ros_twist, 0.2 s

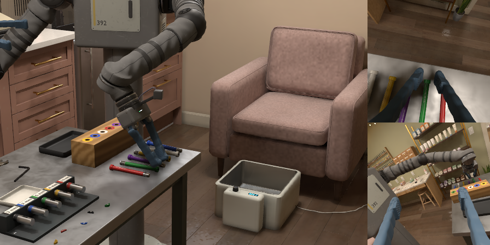R 398 -251 309, 1 100 -7, 95 -3 -32, 124. L 704 263 40, 16 51 -84, 96 -29 0, 24. Camera 2224 533 668, -94 -12 -32, -14 99 1

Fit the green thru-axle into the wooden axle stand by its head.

right_twist: {linear: {x: 0.000, y: 0.000, z: 0.000}, angular: {x: 0.00, y: 0.00, z: 0.00}}
right_gripper: {position: 0.124}
left_twist: {linear: {x: -0.001, y: 0.002, z: -0.056}, angular: {x: 0.00, y: 0.02, z: 0.01}}
left_gripper: {position: 0.024}
